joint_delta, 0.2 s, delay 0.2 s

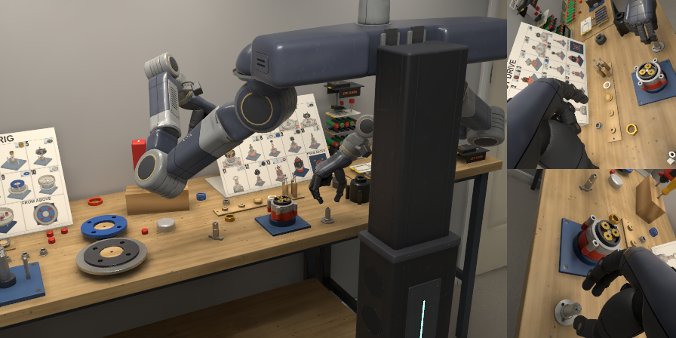R joints 71 56 -110 106 69 -50 -29, 385 -131 75, -1 -1 -100, 42 91 -1, 32, tips 15 24 125, 24 70 125, 6 71 125, -10 40 66, -22 39 60. L joints 44 57 -45 89 77 -101 -42, 490 195 274, 0 0 -100, -31 95 0, 71, tips 15 12 123, 16 -105 123, 6 -44 75, -10 -41 66, -21 -39 60. Torso joints 669. Base. Camera -897 683 743, 85 -38 -36, -42 -91 -2

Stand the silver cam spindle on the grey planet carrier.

R503471471455490532464501t500499500i501500500m500500500r499500500l500500500 L500500500500500500500475t501483499i500519496m500500501r500500499l500500500 B500500500
